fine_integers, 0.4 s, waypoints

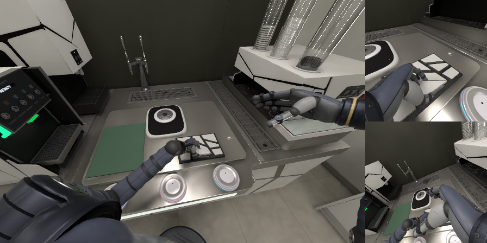R 469 -75 1383, -23 85 -47, 97 25 -2, 96, tips 15 -12 123, 21 106 124, 4 106 125, -13 107 122, -28 104 102. L 525 98 980, 12 -55 -83, -97 -25 2, 20, tips 15 -23 124, 16 -71 125, 7 -45 63, -10 -43 56, -22 -42 51. Camera 127 30 1595, 67 28 -69, 39 -92 0
46895,-7520,138258,-13340,-16994,-7799,9600,1495,-1195,12309,2111,10563,12425,395,10617,12531,-1255,10667,12163,-2815,10435,10223,52472,9807,98043,21288,-16405,6392,2025,1483,-2305,12429,1573,-7126,12536,655,-4533,6258,-1016,-4298,5601,-2207,-4154,5087

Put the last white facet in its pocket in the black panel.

46841,-7359,138285,-13344,-16998,-7799,9600,1493,-1192,12310,2112,10562,12425,393,10616,12531,-1256,10666,12164,-2816,10434,10224,52481,9559,97346,21490,-16195,6479,562,1590,-3668,12153,1655,-5881,12252,656,-4483,6283,-1062,-4250,5646,-2151,-4167,5166
